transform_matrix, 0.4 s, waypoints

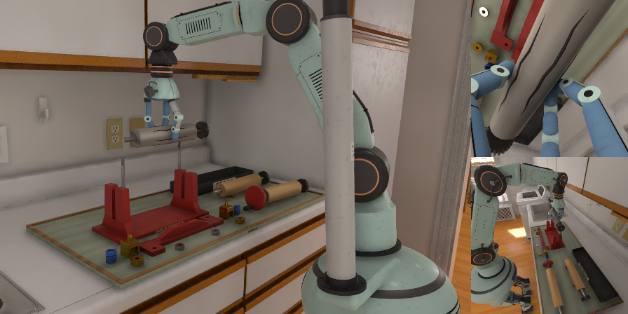R 487 162 255, 0 0 -100, 100 1 0, 27, tips 0 -51 146, 5 5 146, -5 5 146. Base. Camera -379 868 426, 63 -75 -21, -76 -65 4
matrix: -0.012 1.000 -0.003 0.487 1.000 0.012 0.001 0.162 0.002 -0.003 -1.000 0.255; gripper: 0.027; thumb: 0.000 -0.051 0.146; index: 0.005 0.005 0.146; middle: -0.005 0.005 0.146
base: 0.000 0.000 0.000

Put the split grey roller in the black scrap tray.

matrix: -0.011 1.000 -0.007 0.488 1.000 0.011 0.000 0.016 0.001 -0.007 -1.000 0.256; gripper: 0.042; thumb: 0.000 -0.009 0.133; index: -0.034 -0.020 0.100; middle: 0.033 -0.019 0.100
